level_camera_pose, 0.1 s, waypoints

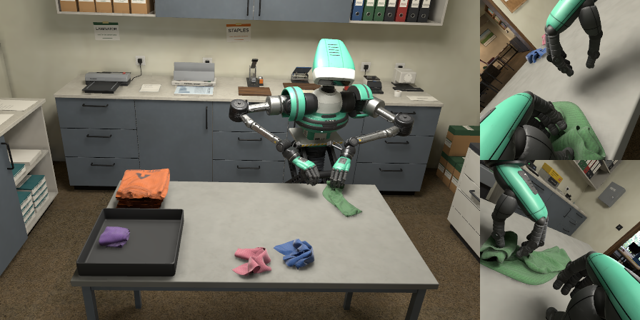R 378 953 1735, 27 94 -22, 73 -35 -58, 26, tips 15 27 124, 21 67 125, 4 67 125, -13 68 121, -27 70 110. L 501 978 1772, -10 98 -16, 50 19 85, 25, tips 15 -27 124, 21 -67 125, 4 -67 125, -13 -67 122, -28 -70 109. Base. Camera 1012, 1 44 90, 100 -3 0
R595738684527594478573465442026t500500500i500500500m500500500r500500500l500500500 L625745693490598484550519585025t500500500i500500500m500500500r500500500l500500500 B500500500

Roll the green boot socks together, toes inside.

R594738684527594478573465442025i500499500m500501499 L625744694481593468548537580030t500503500i500498500m500498500r500498500l500498500 B501500500
